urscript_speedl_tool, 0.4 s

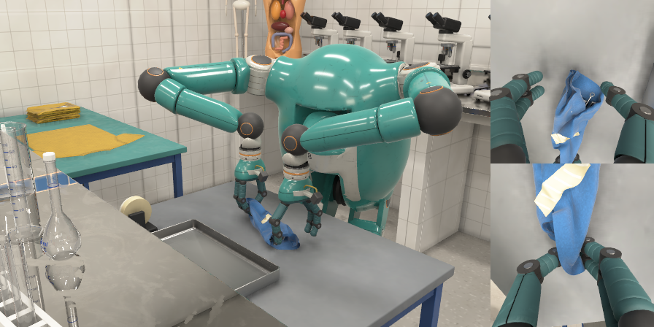R 10 530 1207, 0 100 -1, -86 0 -51, 0, tips 0 -9 147, 12 3 147, -12 4 148. L 116 520 1032, 0 100 0, -85 0 -52, 80, tips 0 49 145, 12 -48 147, -12 -48 147. Base. Camera 556, 0 31 95, 100 1 0

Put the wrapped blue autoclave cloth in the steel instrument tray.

speedl(in_tool([0.000, 0.000, 0.000, 0.00, 0.00, 0.00]), a=5) # right
rq_move(255) # right
set_thumb([0.000, 0.000, 0.000]) # right
set_index([0.000, 0.000, 0.000]) # right
set_middle([0.000, 0.000, 0.000]) # right
speedl(in_tool([0.001, 0.002, -0.003, 0.00, 0.00, 0.00]), a=5) # left
rq_move(94) # left
set_thumb([0.000, 0.000, 0.000]) # left
set_index([0.000, 0.000, 0.000]) # left
set_middle([0.000, 0.000, 0.000]) # left
set_base([0.000, 0.000, 0.000])
